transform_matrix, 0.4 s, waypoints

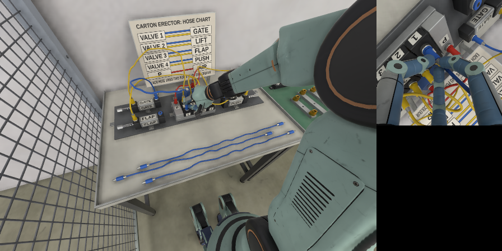R 501 49 107, 56 40 -72, 65 32 69, 8, tips 0 -16 147, 8 4 146, -10 5 145. Base. Head -17 53. Camera 52 188 553, 58 -18 -80, -29 -96 0
matrix: -0.508 0.653 0.562 0.501 0.857 0.319 0.404 0.049 0.084 0.687 -0.722 0.107; gripper: 0.008; thumb: 0.000 -0.016 0.147; index: 0.008 0.004 0.146; middle: -0.010 0.005 0.145
base: 0.000 0.000 0.000
head: -0.297 0.923

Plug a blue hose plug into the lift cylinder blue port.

matrix: -0.521 0.657 0.545 0.405 0.854 0.398 0.336 -0.017 0.004 0.641 -0.768 0.211; gripper: 0.016; index: 0.014 0.008 0.147; middle: -0.014 0.008 0.146
